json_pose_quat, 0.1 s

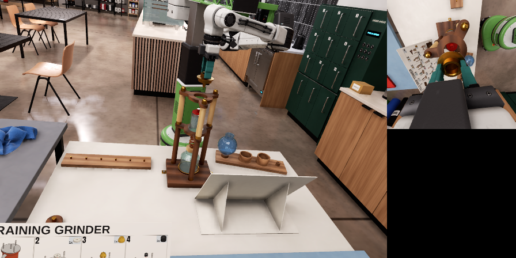R 682 -305 524, 0 0 -100, -98 19 0, 43. Base. Camera 1621 -809 818, -79 41 -47, 39 91 15
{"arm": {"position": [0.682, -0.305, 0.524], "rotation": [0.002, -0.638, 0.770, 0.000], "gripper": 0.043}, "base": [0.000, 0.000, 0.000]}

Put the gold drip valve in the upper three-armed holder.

{"arm": {"position": [0.678, -0.308, 0.511], "rotation": [-0.001, -0.635, 0.773, -0.002], "gripper": 0.033}}
